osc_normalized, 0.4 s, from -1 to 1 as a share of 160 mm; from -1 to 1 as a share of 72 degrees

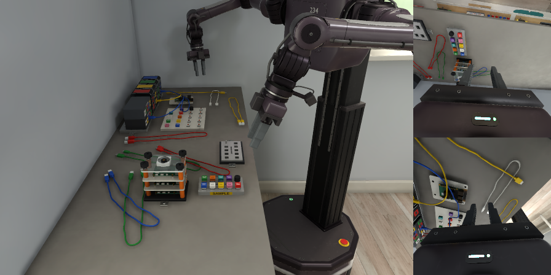R 251 -621 139, 2 23 -97, -100 7 0, 27. L 555 292 249, 34 -17 -93, 47 88 1, 40. Base. Camera 989 882 640, -40 -79 -47, -88 47 -3

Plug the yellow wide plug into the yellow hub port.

[-0.430, -0.023, -0.093, 0.012, 0.002, 0.415, 0.51, 0.000, 0.000, 0.000, 0.000, 0.000, 0.000, 0.27, 0.000, 0.000, 0.000]
